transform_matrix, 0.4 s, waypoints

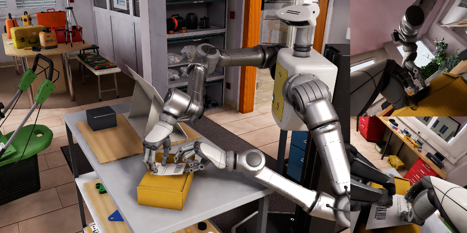R 569 388 86, 1 2 -100, 61 79 2, 31, tips 15 27 134, 26 75 135, 7 74 135, -11 43 72. L 488 400 102, 82 -3 -57, -57 2 -82, 28, tips 14 -25 134, 26 -69 135, 7 -69 136, -11 -44 71. Base. Camera 407 1373 692, 10 -92 -39, -100 -9 -2
right matrix: -0.790 0.613 0.012 0.569 0.613 0.790 0.015 0.388 0.000 0.019 -1.000 0.086; gripper: 0.031; thumb: 0.015 0.027 0.134; index: 0.026 0.075 0.135; middle: 0.007 0.074 0.135; ring: -0.011 0.043 0.072
left matrix: -0.035 -0.570 0.821 0.488 -0.999 0.016 -0.031 0.400 0.005 -0.821 -0.570 0.102; gripper: 0.028; thumb: 0.014 -0.025 0.134; index: 0.026 -0.069 0.135; middle: 0.007 -0.069 0.136; ring: -0.011 -0.044 0.071
base: 0.000 0.000 0.000

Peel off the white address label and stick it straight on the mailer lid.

right matrix: -0.795 0.607 0.015 0.569 0.607 0.794 0.016 0.388 -0.002 0.022 -1.000 0.082; gripper: 0.034; thumb: 0.014 0.024 0.135; index: 0.026 0.074 0.135; middle: 0.006 0.074 0.135; ring: -0.011 0.043 0.071
left matrix: -0.043 -0.571 0.820 0.486 -0.999 0.023 -0.037 0.400 0.002 -0.820 -0.572 0.102; gripper: 0.022; thumb: 0.015 -0.031 0.135; index: 0.026 -0.069 0.136; middle: 0.007 -0.070 0.136
